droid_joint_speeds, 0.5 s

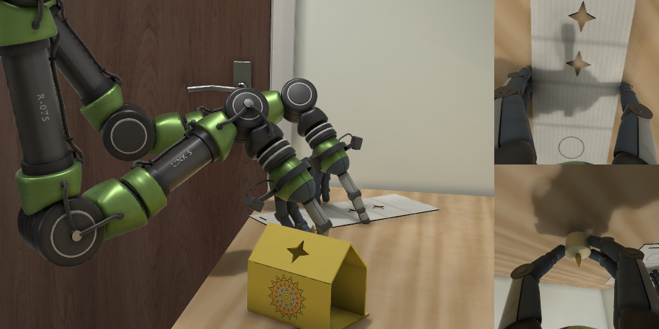R joints -17 2 118 -41 -94 -93, 540 -154 46, 40 12 -91, -29 96 0, 30, tips 0 -23 145, 12 23 146, -12 24 146. L joints -6 28 78 32 -78 103, 711 115 15, 30 9 -95, 22 -97 -2, 126, tips 0 76 145, 12 -74 147, -12 -75 146. Torso joints 545. Base. Camera 50 -1377 465, 29 93 -22, 96 -29 2

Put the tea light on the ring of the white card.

[0.00, 0.05, 0.07, -0.01, -0.09, -0.08, 0.88, 0.000, 0.000, 0.000, 0.000, 0.000, 0.000, 0.000, 0.000, 0.000, -0.08, -0.22, 0.36, -0.43, 0.13, 0.80, 0.06, 0.000, 0.000, 0.000, 0.000, 0.000, 0.000, 0.000, 0.000, 0.000, 0.000, 0.000, 0.000, 0.000]
